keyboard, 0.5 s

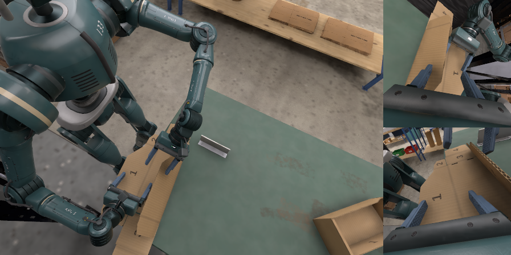R -164 776 154, 28 53 80, 93 3 -35, 100. L -78 703 193, -52 65 -56, -86 -41 32, 70. Base. Camera 795, 5 89 44, 100 -6 0

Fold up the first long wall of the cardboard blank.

L> d82 r5 s16 k2 e1 l12 x1
